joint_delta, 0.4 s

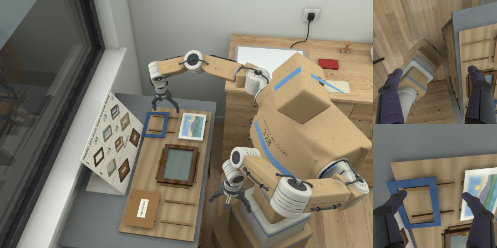R joints 89 61 -127 43 -67 30 -64, 316 -636 72, -8 7 -99, -76 64 11, 111, tips 0 -64 146, 0 63 147. L joints 122 5 -105 103 -71 27 -33, 340 79 262, 0 0 -100, 74 -67 0, 126, tips 0 75 146, 0 -74 147. Torso joints 550. Base. Camera 733 614 1531, -25 -59 -77, -91 42 -3

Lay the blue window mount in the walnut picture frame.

R501496500500497498503501t500500500i500500500 L498504496497501500492500 B466442580
